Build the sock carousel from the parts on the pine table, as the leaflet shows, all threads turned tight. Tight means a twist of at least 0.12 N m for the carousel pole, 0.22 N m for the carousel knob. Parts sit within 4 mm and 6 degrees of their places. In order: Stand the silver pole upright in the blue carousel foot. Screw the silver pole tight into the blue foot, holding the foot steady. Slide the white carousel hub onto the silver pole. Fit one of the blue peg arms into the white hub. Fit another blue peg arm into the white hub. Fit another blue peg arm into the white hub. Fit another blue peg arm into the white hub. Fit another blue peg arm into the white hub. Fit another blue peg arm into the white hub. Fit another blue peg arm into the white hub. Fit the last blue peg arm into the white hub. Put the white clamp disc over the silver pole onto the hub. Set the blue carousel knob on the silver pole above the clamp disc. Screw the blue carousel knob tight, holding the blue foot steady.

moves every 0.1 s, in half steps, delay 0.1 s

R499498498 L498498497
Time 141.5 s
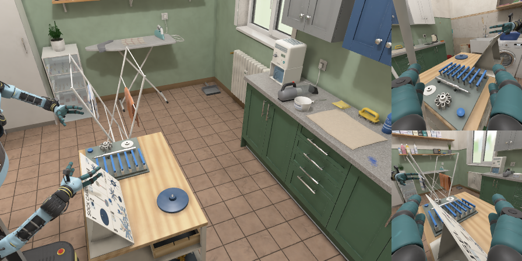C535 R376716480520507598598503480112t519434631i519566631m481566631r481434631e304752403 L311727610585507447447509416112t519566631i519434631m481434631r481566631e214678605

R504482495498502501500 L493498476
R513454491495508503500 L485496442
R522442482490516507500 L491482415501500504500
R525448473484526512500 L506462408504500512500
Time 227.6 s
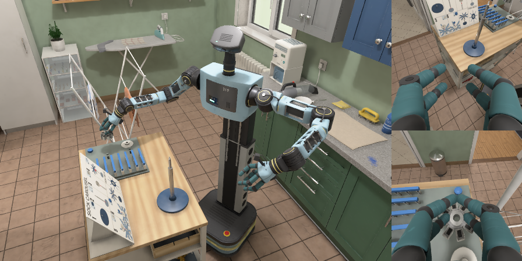C535 R358747605430569480471498596000t519494631i519507631m481519631r481481631e457717662 L548708454424564512515500599034t518525631i519475631m481475631r481525631e637668508

R587396460507480495500i500496498e497478524
R585398461504478495500t500502499e494480519
R585396464502476496500e493482515
R586396466499474498500e494484512
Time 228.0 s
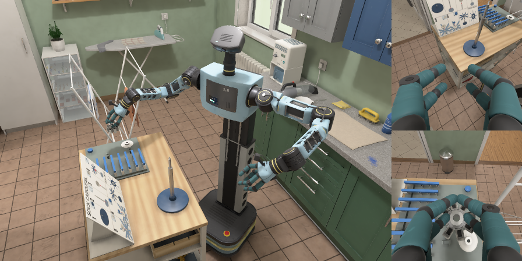C535 R373729598434571475460495592000t519494631i519507631m481519631r481481631e457714666 L548708454424564512515500599034t518525631i519475631m481475631r481525631e637668508

R587396467497470500500i500496498
R587398467494468499500
R587398470493464500500
R586398469491464501500
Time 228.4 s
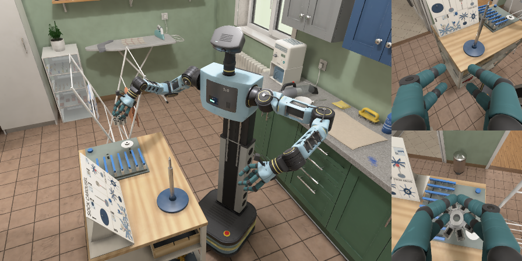C535 R387712592439570463445497584000t519494631i519507631m481519631r481481631e457712668 L548708454424564512515500599034t518525631i519475631m481475631r481525631e637668508

R582402471491466501500
R559430480494476502500e481484494
hold
hold
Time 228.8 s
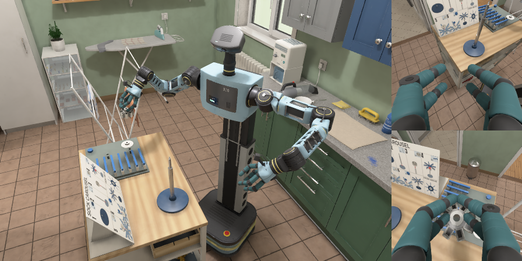C535 R400697587446568450432499573000t519494631i519507631m481519631r481481631e454711667 L548708454424564512515500599034t518525631i519475631m481475631r481525631e637668508

R501498502499498498500
hold
hold
hold
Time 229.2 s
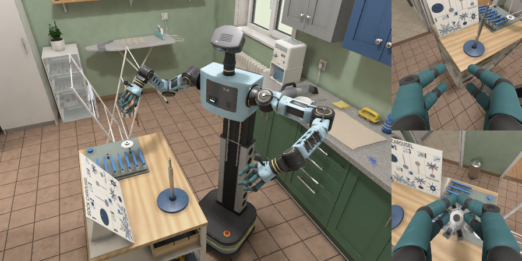C535 R400697587447568449431500572000t519494631i519507631m481519631r481481631e454710667 L548708454424564512515500599034t518525631i519475631m481475631r481525631e637668508

B499499504
B497495515
B495490531
L502496506500500500500 B493484546
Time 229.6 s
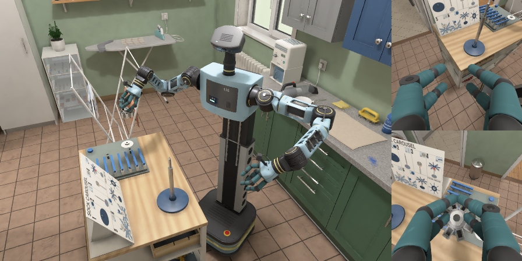C535 R401697584448568448429500570000t519494631i519507631m481519631r481481631e452710666 L552708454424564510513500599034t518525631i519475631m481475631r481525631e638668510

B491480558
Ri500497498 L497496507 B489477567
B488475573
B488474576
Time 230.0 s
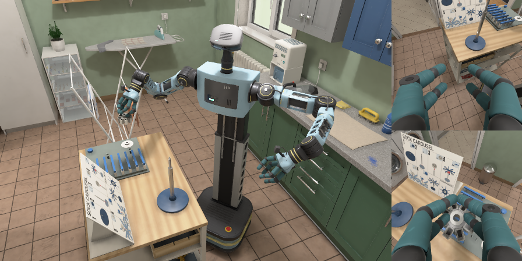C535 R402697567458568440418500557000t519494631i519507631m481519631r481481631e440710658 L573708466424564497496500600034t518525631i519475631m481475631r481525631e648668532

Rt500501499 B489475575
B490477570
L500500500 B490479561
Rt500502499 B492483549
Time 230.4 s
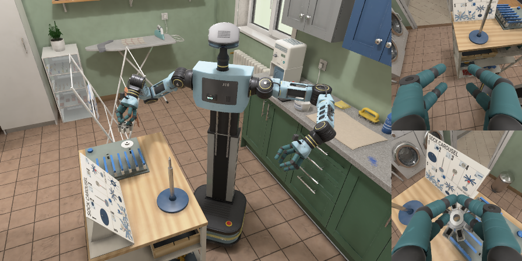C535 R407697547471568432408500539000t519494631i519507630m481519631r481481631e426710643 L596708483426564481475500597034t518525631i519475631m481475631r481525631e655668564

B494488535
B497494520
B498497511
B496496515
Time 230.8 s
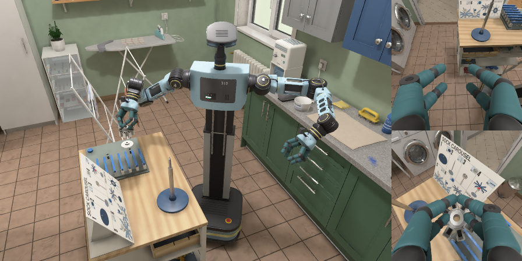C535 R410697539478568430405500531000t519494631i519507630m481519631r481481631e420710635 L604707492428565474467500594034t518525631i519475631m481475631r481525631e656668581

B491492529
B487487545
B483484558
B481481568
